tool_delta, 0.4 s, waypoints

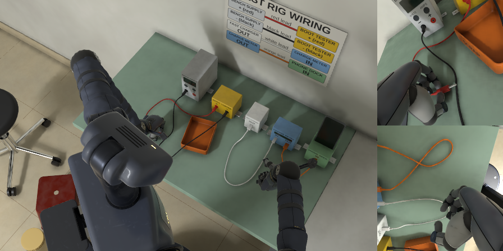R 220 1421 666, -35 51 78, 13 86 -50, 11, tips 18 29 106, 17 66 107, 6 43 74, -10 41 66, -21 39 60. L -171 1569 892, 7 100 -3, -38 0 -92, 0, tips 17 -35 106, 19 -56 107, 7 -44 66, -10 -40 59, -21 -40 54. Base. Camera 1569, -3 86 51, 100 3 0

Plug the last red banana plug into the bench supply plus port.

R500500500500500500501t500499500i500500500m500500500r500500500l501500499 L507488456507498480500t502481488i504519487m500499497r500498497l500499497 B500500500
